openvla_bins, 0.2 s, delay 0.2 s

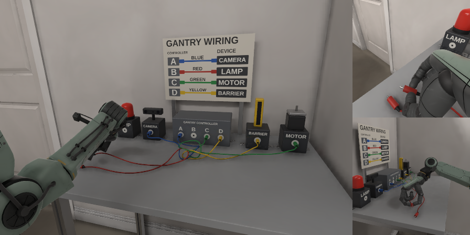R -330 148 810, -46 86 20, -11 -28 95, 2, tips 22 40 128, 25 67 131, 8 53 77, -14 51 68. Base. Camera 398, -3 -96 -29

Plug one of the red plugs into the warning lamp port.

131 118 138 125 155 135 0 129 130 127 128 126 127 128 128 128 128 128 128 128 128 128
